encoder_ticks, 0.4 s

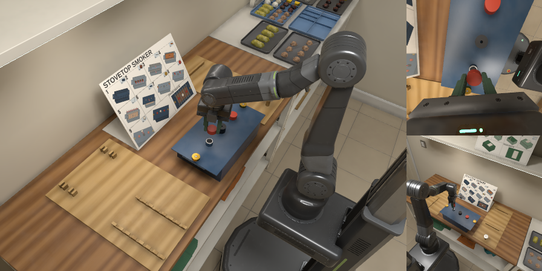R joints -14 17 99 0 64 85, 445 27 172, 0 0 -100, -95 -32 0, 34. Torso joints 396. Base. Camera 95 743 1036, 31 -58 -75, -84 -54 7
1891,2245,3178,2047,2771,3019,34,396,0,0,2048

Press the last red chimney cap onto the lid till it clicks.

1885,2259,3188,2048,2744,3025,0,396,0,0,2048
